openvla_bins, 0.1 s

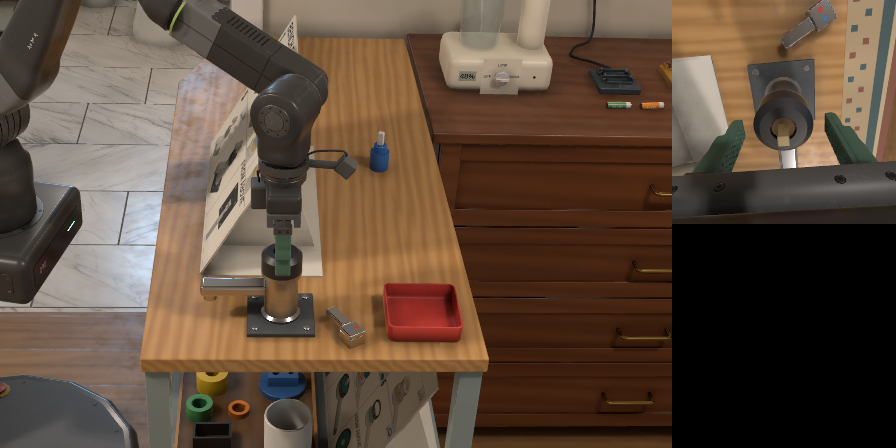R -77 37 1609, -4 84 54, 6 54 -84, 79. Base. Camera 1031, 5 -84 -54

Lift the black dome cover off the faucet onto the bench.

128 131 130 128 128 128 91 128 128 128
